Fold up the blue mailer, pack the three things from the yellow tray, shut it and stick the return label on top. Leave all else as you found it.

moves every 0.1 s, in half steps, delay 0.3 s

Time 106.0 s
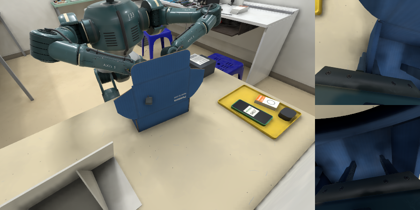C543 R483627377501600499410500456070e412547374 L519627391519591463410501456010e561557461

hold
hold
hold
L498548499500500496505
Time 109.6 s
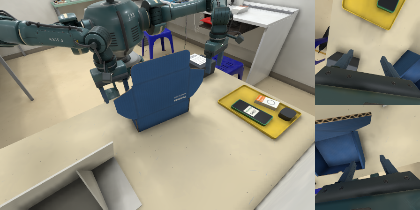C543 R454595367502600500411501454071e381533377 L562602418503600496429499429081e571550494

R470496488 L571544461502484501500
R491500495500500500500 L550532470502488501500
L526516482
hold
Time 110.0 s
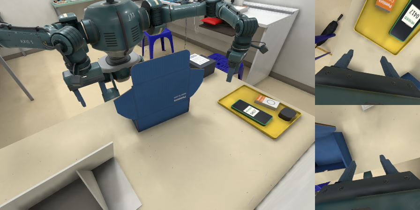C543 R437592361501600500412501453071e365536381 L583611412500600499441499420081e570553488

L499500497
hold
hold
hold
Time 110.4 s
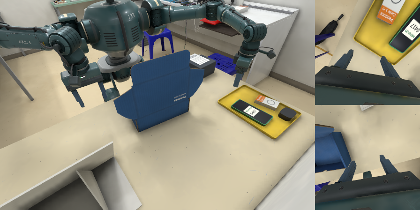C543 R437592361501600500412501453071e364536381 L588614409499600500444499417081e569555482

R499498502 L500498500
L500496500
hold
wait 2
B500502498
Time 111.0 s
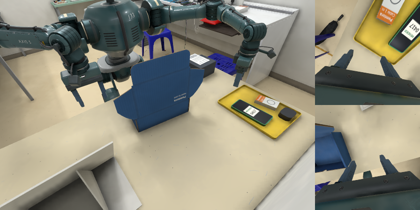C543 R437592361501600500412501453071e364536381 L588614409500600500444499417081e569555482

B501506492
B503513483
B505520473
B506526466
B507530461
